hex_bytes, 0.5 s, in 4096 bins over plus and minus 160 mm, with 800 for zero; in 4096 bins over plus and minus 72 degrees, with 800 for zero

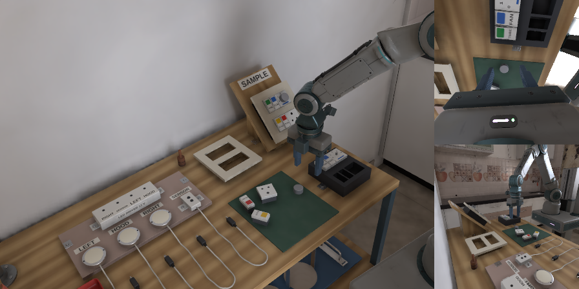R 183 798 907, 0 100 1, 72 0 -69, 57. Base. Camera 886, -6 61 79, 100 9 0

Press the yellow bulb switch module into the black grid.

25F74C7FD7FB7F96DA7C0800800800
